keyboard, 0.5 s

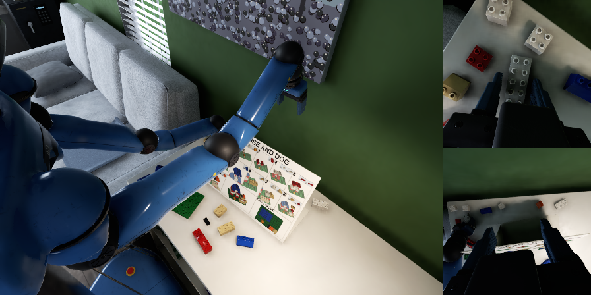R 235 554 739, 23 94 25, 73 0 -68, 73. L 17 953 957, 18 91 38, 90 1 -44, 47. Base. Camera 978, 0 72 70, 100 0 0

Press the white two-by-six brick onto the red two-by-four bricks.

L> f1 x47
